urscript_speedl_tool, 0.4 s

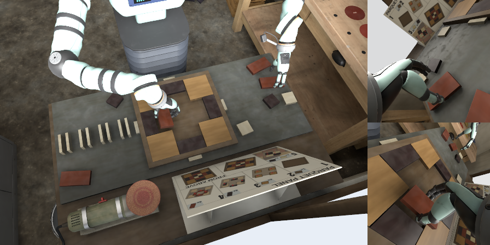R -45 794 388, -22 96 -18, 93 26 25, 45, tips 13 8 105, 20 66 105, 6 66 105. L 392 792 564, 0 100 0, -12 0 99, 64, tips 13 -1 105, 20 -78 105, 6 -77 105. Base. Camera 861, 3 91 41, 100 -3 0

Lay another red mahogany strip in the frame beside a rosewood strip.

speedl(in_tool([0.002, 0.002, 0.006, -0.01, -0.05, -0.01]), a=5) # right
rq_move(159) # right
set_thumb([0.000, 0.000, 0.000]) # right
set_index([0.000, 0.000, 0.000]) # right
set_middle([0.000, 0.000, 0.000]) # right
speedl(in_tool([-0.011, 0.008, 0.032, 0.00, 0.00, 0.00]), a=5) # left
rq_move(58) # left
set_thumb([0.000, -0.003, 0.000]) # left
set_index([0.000, 0.006, 0.000]) # left
set_middle([0.000, 0.005, 0.000]) # left
set_base([0.000, 0.000, 0.000])
